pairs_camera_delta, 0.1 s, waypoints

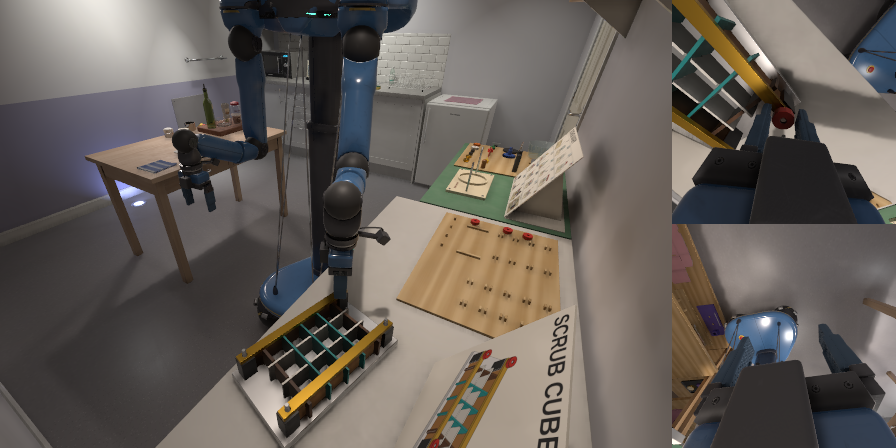R -477 -70 1089, -1 85 52, -90 -24 37, 94. L 11 144 714, -1 85 53, 7 -52 85, 36. Base. Camera 1400, 1 -85 -53

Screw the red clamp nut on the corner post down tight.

L: position x=+0 y=+1 z=+0 rotation rx=+0.9 ry=-33.0 rz=-20.4 | base forward=+0 left=+0 turn_left=+0.0
